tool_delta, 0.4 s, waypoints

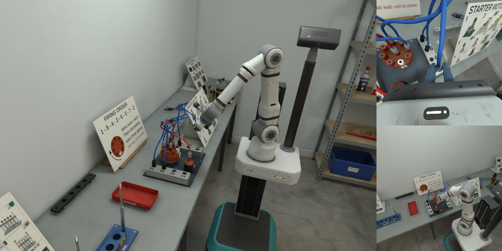R 94 695 1348, -27 75 60, 61 -35 71, 17. Base. Camera 1716, 3 45 89, 100 -6 0

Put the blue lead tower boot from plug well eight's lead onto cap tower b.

R494437540541502457483 B500500500
